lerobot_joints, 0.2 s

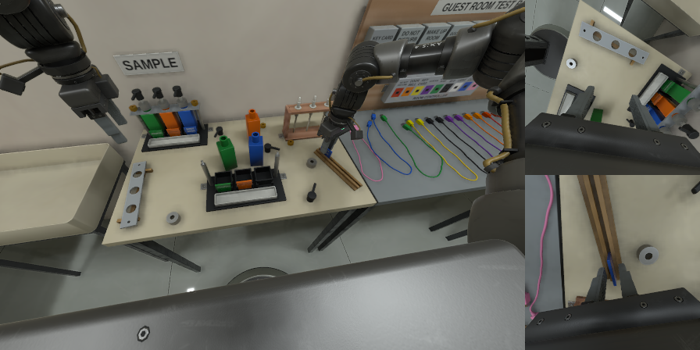R joints 111 37 -125 99 -66 14 126, 542 -315 847, 0 0 -100, -41 91 0, 23. L joints 137 31 -127 103 -72 36 81, 510 282 1036, 0 0 -100, 96 27 0, 64. Torso joints 630. Base. Camera 122 -11 1316, 58 -9 -81, -15 -99 0
{"right_j1.pos": 111.4, "right_j2.pos": 36.5, "right_j3.pos": -124.8, "right_j4.pos": 98.9, "right_j5.pos": -65.9, "right_j6.pos": 13.5, "right_j7.pos": 125.9, "right_grip.pos": 20, "left_j1.pos": 136.9, "left_j2.pos": 30.9, "left_j3.pos": -127.1, "left_j4.pos": 103.3, "left_j5.pos": -71.9, "left_j6.pos": 35.7, "left_j7.pos": 80.8, "left_grip.pos": 58, "t1.pos": 629.7, "forward.pos": 0.0, "left.pos": 0.0, "turn_left.pos": 0.0}

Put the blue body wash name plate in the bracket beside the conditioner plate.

{"right_j1.pos": 111.4, "right_j2.pos": 36.5, "right_j3.pos": -124.7, "right_j4.pos": 98.9, "right_j5.pos": -65.9, "right_j6.pos": 13.6, "right_j7.pos": 126.0, "right_grip.pos": 0, "left_j1.pos": 136.9, "left_j2.pos": 30.9, "left_j3.pos": -127.1, "left_j4.pos": 103.3, "left_j5.pos": -71.9, "left_j6.pos": 35.7, "left_j7.pos": 80.8, "left_grip.pos": 58, "t1.pos": 629.6, "forward.pos": 0.0, "left.pos": 0.0, "turn_left.pos": 0.0}
